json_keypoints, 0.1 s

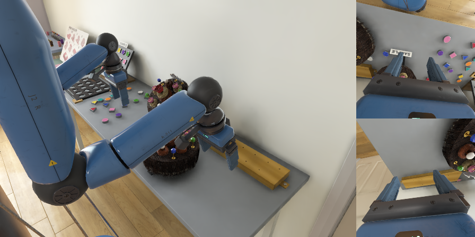R 443 -250 171, 31 3 -95, -6 100 1, 88. L 377 242 163, 7 0 -100, -5 100 0, 63. Camera 59 -595 620, 49 68 -54, 80 -59 -2
{"right": {"points": [405.4, -253.2, 285.4, 446.1, -303.9, 171.0, 439.4, -196.1, 171.8]}, "left": {"points": [368.7, 241.7, 283.1, 374.7, 283.8, 163.3, 379.3, 200.6, 163.4]}}

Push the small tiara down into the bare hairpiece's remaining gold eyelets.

{"right": {"points": [404.4, -256.5, 278.7, 444.7, -307.9, 164.5, 438.2, -200.1, 164.7]}, "left": {"points": [369.1, 242.0, 282.8, 375.1, 284.0, 163.1, 379.6, 200.8, 163.1]}}
